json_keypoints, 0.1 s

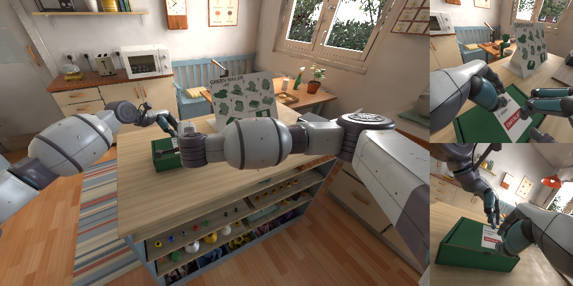R 777 -91 112, 49 3 -87, 85 -23 47, 18, tips 21 39 153, 30 77 155, 6 77 154. L 872 -77 108, -21 -56 -80, -92 39 -3, 18, tips 22 -42 154, 30 -74 155, 4 -86 160. Base. Head -19 38. Camera 210 -29 550, 75 -26 -61, -33 -95 0
{"right": {"points": [718.3, -94.2, 216.7, 760.5, -86.4, 103.0, 793.1, -95.0, 120.9], "thumb": [21.4, 38.7, 153.0], "index": [30.1, 77.3, 154.8], "middle": [6.1, 77.2, 154.1]}, "left": {"points": [897.3, -10.4, 204.1, 854.7, -69.8, 107.1, 889.4, -84.4, 108.1], "thumb": [21.6, -41.7, 153.6], "index": [29.9, -74.0, 154.8], "middle": [4.3, -85.5, 159.6]}, "base": [0.0, 0.0, 0.000], "head": [-0.331, 0.661]}

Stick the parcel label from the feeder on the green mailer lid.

{"right": {"points": [721.3, -94.8, 224.9, 760.3, -87.7, 110.1, 793.5, -95.3, 127.2], "thumb": [21.2, 38.8, 153.1], "index": [30.1, 77.0, 154.8], "middle": [6.1, 76.7, 154.1]}, "left": {"points": [875.0, 15.9, 203.7, 842.2, -54.9, 109.1, 891.4, -66.4, 114.2], "thumb": [21.6, -32.6, 153.6], "index": [29.9, -83.3, 154.8], "middle": [5.3, -88.0, 155.9]}, "base": [0.2, 0.0, 0.000], "head": [-0.330, 0.661]}
